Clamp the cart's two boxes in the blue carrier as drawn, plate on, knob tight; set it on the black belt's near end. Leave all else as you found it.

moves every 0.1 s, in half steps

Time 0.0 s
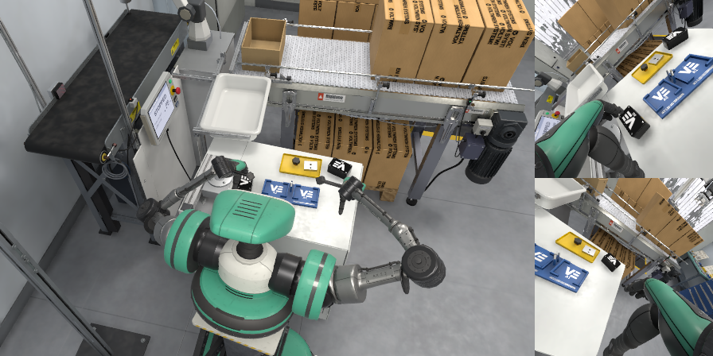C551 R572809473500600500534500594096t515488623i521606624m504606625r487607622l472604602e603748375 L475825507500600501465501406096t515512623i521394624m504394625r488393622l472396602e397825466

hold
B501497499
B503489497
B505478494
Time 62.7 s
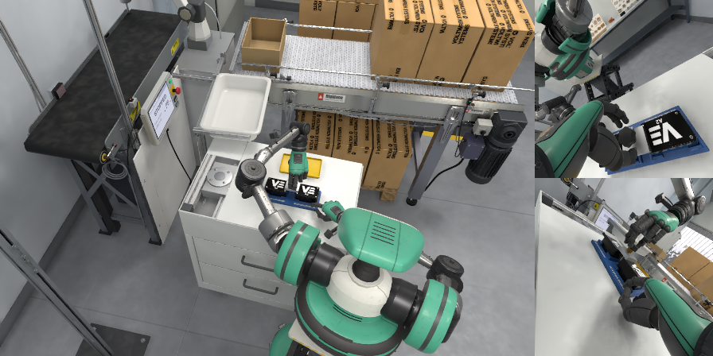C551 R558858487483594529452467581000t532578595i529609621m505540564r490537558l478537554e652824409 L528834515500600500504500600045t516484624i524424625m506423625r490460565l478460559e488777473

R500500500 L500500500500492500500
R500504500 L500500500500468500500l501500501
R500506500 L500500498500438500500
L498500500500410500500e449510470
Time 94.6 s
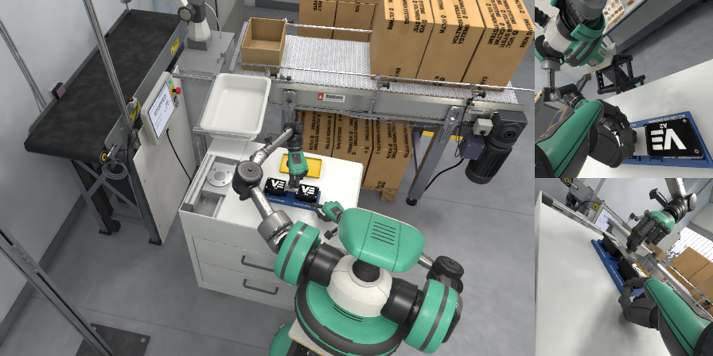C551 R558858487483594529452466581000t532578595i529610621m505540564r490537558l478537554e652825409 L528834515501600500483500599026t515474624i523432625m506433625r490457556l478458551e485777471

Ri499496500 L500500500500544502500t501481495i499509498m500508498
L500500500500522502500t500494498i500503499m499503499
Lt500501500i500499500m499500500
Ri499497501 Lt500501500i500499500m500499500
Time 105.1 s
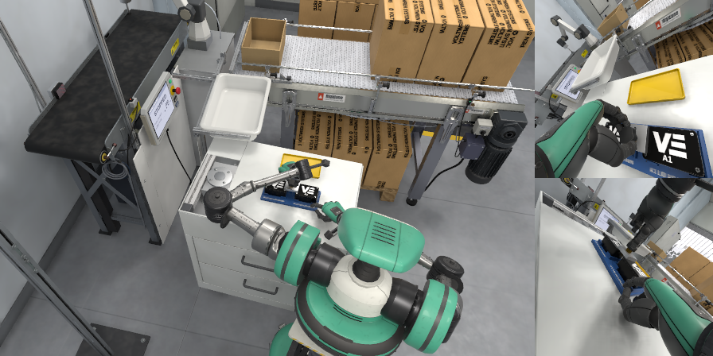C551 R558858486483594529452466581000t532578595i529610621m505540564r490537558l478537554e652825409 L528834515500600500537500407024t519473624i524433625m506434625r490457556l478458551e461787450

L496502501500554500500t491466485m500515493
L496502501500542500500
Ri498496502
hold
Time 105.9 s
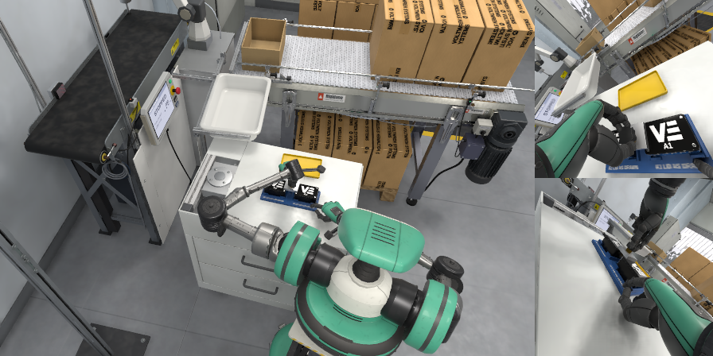C551 R558858486483594529452466581000t532578595i529610621m505540564r490537558l478537554e652825409 L528834515500600500505500400024t518473624i524434625m505434625r490457556l478458551e457790442

Ri497496501 L496502501500534500500
L496502501
Lt489466484m501517493
hold
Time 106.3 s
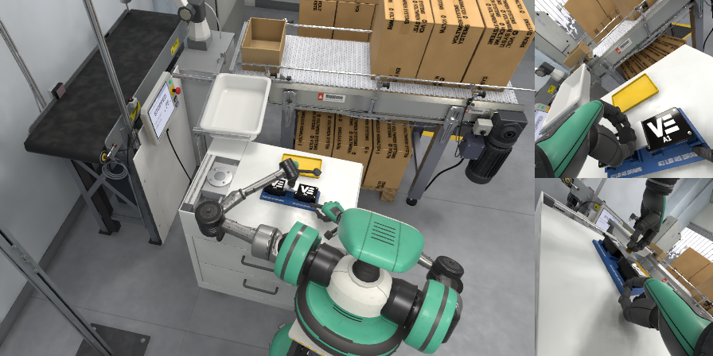C551 R558858486483594529452466581000t532578595i529610621m505540564r490537558l478537554e652825409 L527834515500600500491500400024t518473624i524434625m505434625r490457556l478458551e456792440

L498502502500506500500
L498502502500520500500
L498502502500530500500
L498502500500524500500i498517494m500516493
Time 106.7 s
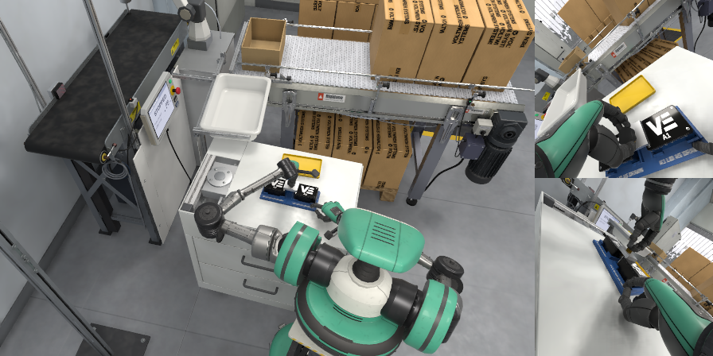C551 R558858486483594529452466581000t532578595i529610621m505540564r490537558l478537554e652825409 L527834516500600501484501401024t518473624i524434625m506433625r490457556l478458551e455793438

L498502500
hold
hold
L498502502498520500500
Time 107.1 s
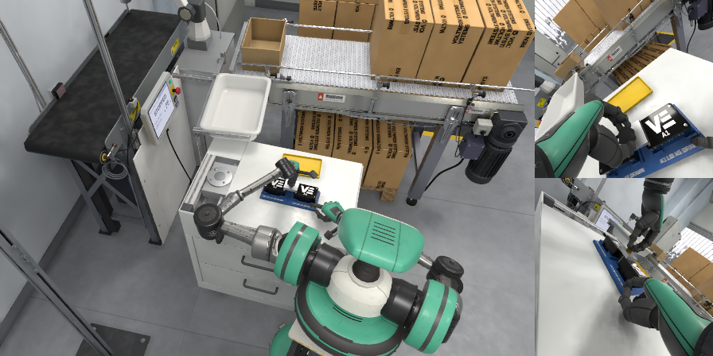C551 R558858486483594529452466581000t532578595i529610621m505540564r490537558l478537554e652825409 L527834515500600501477501403023t518472624i525435625m506433625r490457556l478458551e455793438

L498502502498532500500
L498502502500526500500
hold
hold
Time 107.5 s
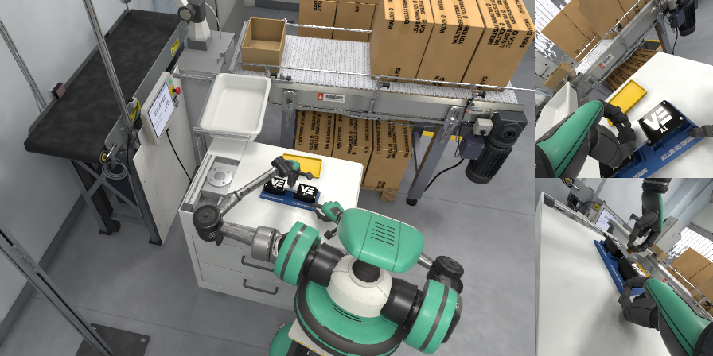C551 R558858486483594529452466581000t532578595i529610621m505540564r490537558l478537554e652825409 L527834516500600501464501407023t518472624i525435625m506432625r490457556l478458551e455793436

L500502500498516500500
L500502500498526500500
L498502500498520500500
Lt489467485m500519492
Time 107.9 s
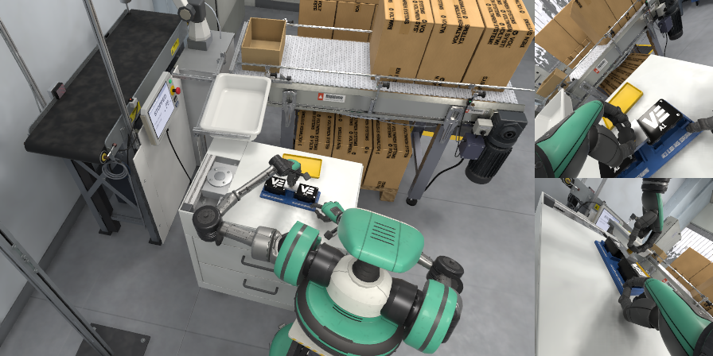C551 R558858486483594529452466581000t532578595i529609621m505540564r490537558l478537554e652825409 L527834516500600501456501410023t519472624i525435625m506432625r490457556l478458551e454793436

Ri497497502 L498502500498506500500
hold
hold
Ri497498501 L498502500500518500500e502512498
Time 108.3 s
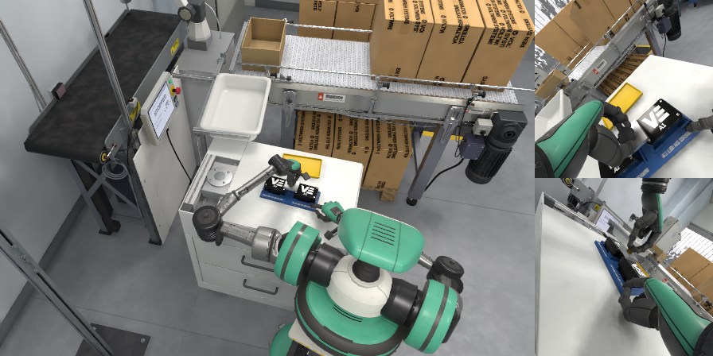C551 R558858486483594529452466581000t532578595i529609622m505540564r490537558l478537554e652825409 L527834516500600501455501411023t519472624i525435625m506432625r490457556l478458551e454793436

L498502500500532500500
L500502500498526500500
hold
hold
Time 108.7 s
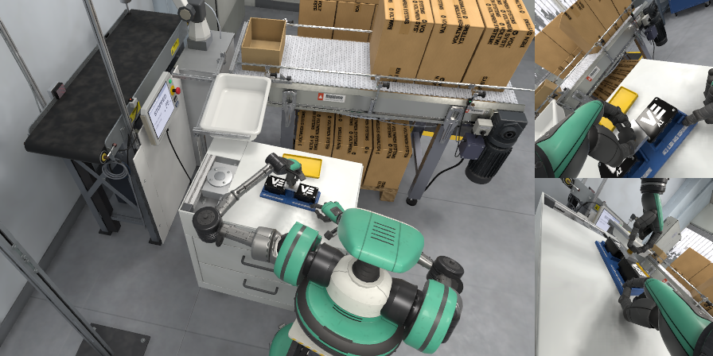C551 R558858486483594529452466581000t532578595i529609622m505540564r490537558l478537554e652825409 L527834516500600501444501417023t520472624i525435625m506432625r490457556l478458551e455795436

L498502498
Ri497499500 L498502498498500500500t494474490i497512496m500514494
L501502496498466502500t496491498i499504499m500505499
L503502495498436502500t500501500i500499500m500499500
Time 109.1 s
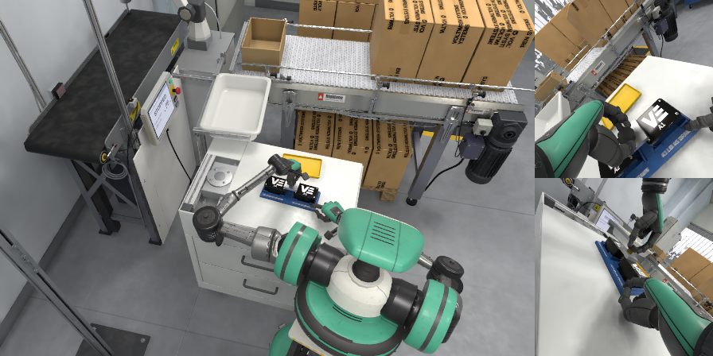C551 R558858486483594529452466581000t532578595i529610622m505540564r490537558l478537554e652825409 L528834516500600500458500409024t517472624i525434625m506431625r490457556l478458551e455794436

Ri497497500 L503500495500448500500t501502500
L503500497500478500500t503502500i500498500m500499500
L500502500t501503500i500498500
Lt499507500i500494500m500496499r500501501l500501501
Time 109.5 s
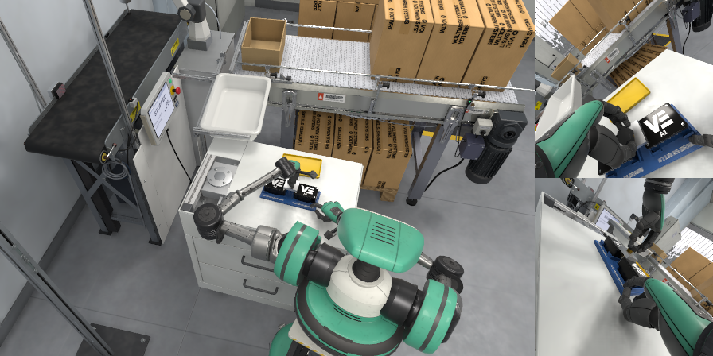C551 R558858486483594529452466581000t532578595i528610621m505540564r490537558l478537554e652825409 L528835515500600500474500403030t519475624i525432625m506428626r490457556l478458551e455793438

Ri498498501 Lt498509500i499491500m500491499r500501502
Lt497508500r500502506l500501504
Li499496500m500497500r500501505l501503505
Ri499497502 Lt498502500m500502500l501501506
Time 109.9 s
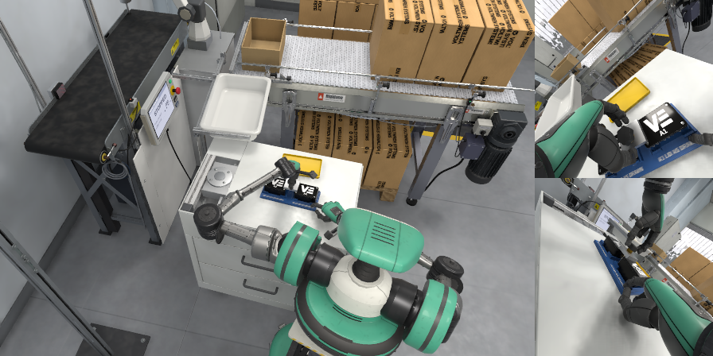C551 R558858486483594529452466581000t532578595i528610621m505540564r490537558l478537554e652825409 L528835515500600500474500403046t517483624i524424625m506421625r490459561l478461555e455793438

Lr500500502
Ri499496502 Lr500500502l500499503
Lr500500502l500500502
Lr500500502
R502500500 L500500500500496500500t499498501i499503500m500502501r500501503
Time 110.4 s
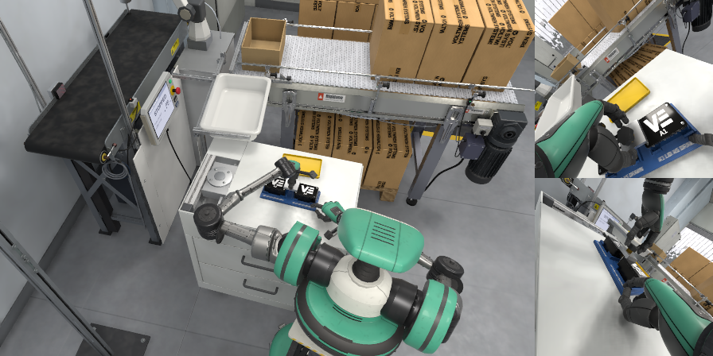C551 R558858486483594529452466581000t532578595i528610622m505540564r490537558l478537554e652825409 L528835515500600500474500403046t516484624i524424625m506423625r490459564l478461559e455793438

R510482490 L499504504500476500500t499492501i499508500m500507501
R519462480 L498506508500458500500t499489500i500512500m500511500r500500501
R525448473i501500500 L499504504500466500500t500488500i500511500m500513500
R527444469i501503499 Li500501500m500508500
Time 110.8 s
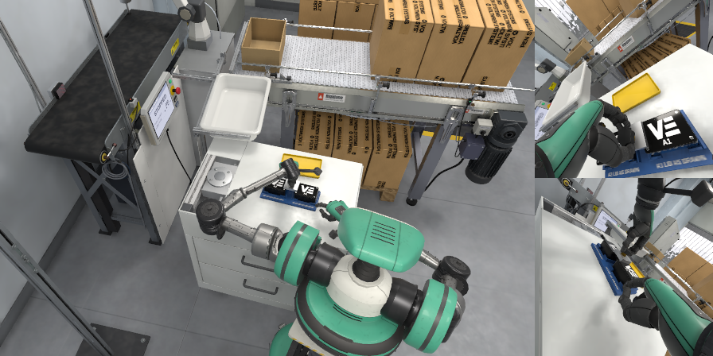C551 R562850482483594529452467581000t532578595i528607623m505540564r490537558l478537554e656823408 L528835517501600500495500400028t514476625i524433626m506432626r490460566l478461559e457791441

R532444466498502500500i501503499e539472488 Lt501490497i499503498m500504497r500500499l501500499
R545448465496506499500i501502499e543472483 Lt503477492i498510496m500509494r500500497l501500497
R568452464496512499500e552474471 L500502500t505465485i497518494m499517491
R586456462495518497500e559476458 Lr500500497
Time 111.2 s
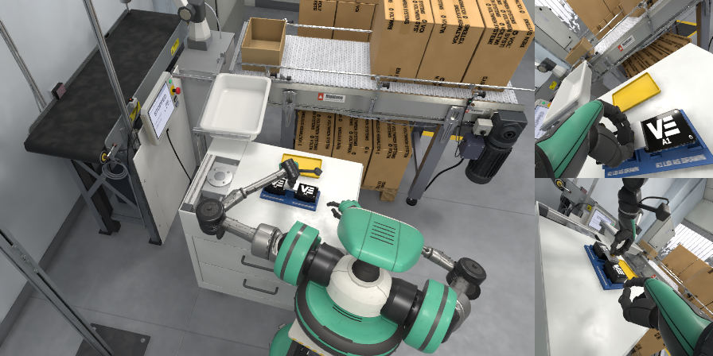C551 R574840474486595528457468585000t532578595i529610621m505540564r490537558l478537554e665818403 L528836516500600500495500400026t514473624i523433625m506432625r490460563l479461557e457791441

R597460460493520496500e560472450 Lt505465486i498519494m499518493r500500497l500500498
R599460461493522496500e559470446 Lt505466486l500500498
R599462461492522498500e556468441 Lr500500497l501499498
R592464463492520498500 Lr500500497l501499498
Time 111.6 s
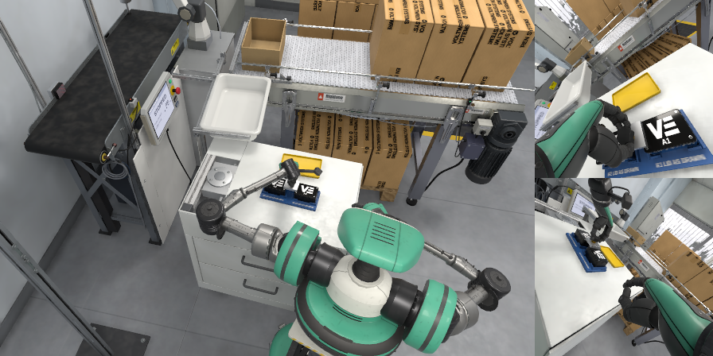C551 R594832466491596526470473592000t532578595i529610621m505540564r490537558l478537554e678812392 L528836516500600500495500400025t514473624i525434625m506432625r490460560l479460554e457791441

R559476476
R523490491 Lt505465485r500499498l500500498
R502498498498502498500
hold
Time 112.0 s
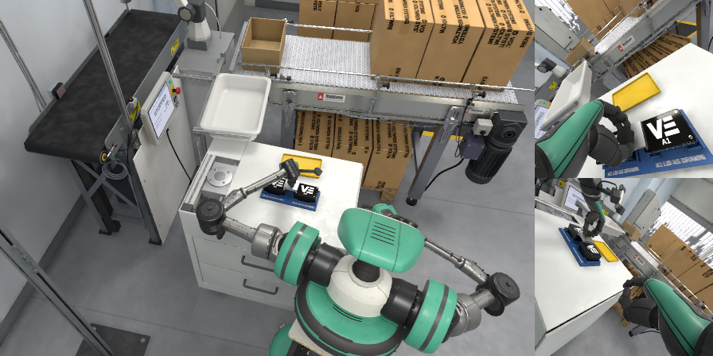C551 R600830464493597524474475593000t532578595i529610621m505540564r490537558l478537554e682810387 L528836516500600500495500400025t514473624i525434625m506432625r491459558l479460552e457791441

Lm499519492r499499499l500499499
R506498499 L500496500
R540484484498508500500 L500478500
R579468468494516499500 L500458500t506466485r500499499l500499499
